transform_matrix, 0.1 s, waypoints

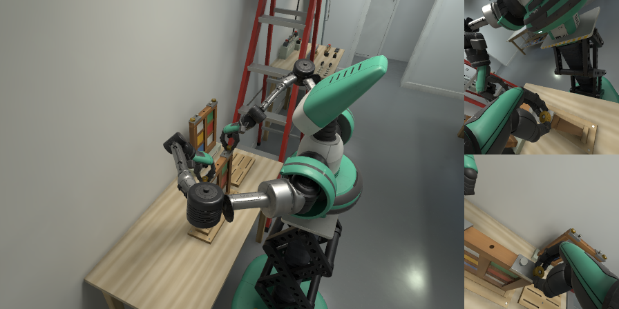R 402 -111 341, 1 1 -100, 100 -1 1, 17, tips 16 31 124, 24 63 126, 6 64 125, -10 42 56, -22 42 51. L 400 123 340, 1 -1 -100, 60 80 -1, 17, tips 17 -31 125, 24 -64 126, 6 -62 125, -10 -43 56, -22 -42 51. Base. Camera -33 886 1158, 30 -72 -62, -90 -43 5
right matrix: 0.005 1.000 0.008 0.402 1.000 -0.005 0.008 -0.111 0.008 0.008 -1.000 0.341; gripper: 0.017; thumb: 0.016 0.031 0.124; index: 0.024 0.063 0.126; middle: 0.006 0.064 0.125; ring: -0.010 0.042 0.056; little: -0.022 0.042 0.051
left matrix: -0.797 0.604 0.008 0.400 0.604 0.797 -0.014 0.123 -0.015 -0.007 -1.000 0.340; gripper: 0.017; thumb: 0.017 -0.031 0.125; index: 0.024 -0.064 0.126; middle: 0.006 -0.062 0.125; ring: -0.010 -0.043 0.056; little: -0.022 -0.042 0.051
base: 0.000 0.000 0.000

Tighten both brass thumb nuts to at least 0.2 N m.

right matrix: 0.766 0.643 0.008 0.402 0.643 -0.766 0.006 -0.112 0.011 0.000 -1.000 0.341; gripper: 0.003; thumb: 0.019 0.051 0.117; index: 0.022 0.052 0.122; middle: 0.006 0.054 0.121; ring: -0.010 0.041 0.057; little: -0.021 0.041 0.052
left matrix: -0.074 0.997 0.006 0.399 0.997 0.074 -0.008 0.123 -0.009 0.005 -1.000 0.340; gripper: 0.002; thumb: 0.017 -0.050 0.118; index: 0.022 -0.053 0.122; middle: 0.006 -0.054 0.121; ring: -0.010 -0.042 0.057; little: -0.021 -0.042 0.051
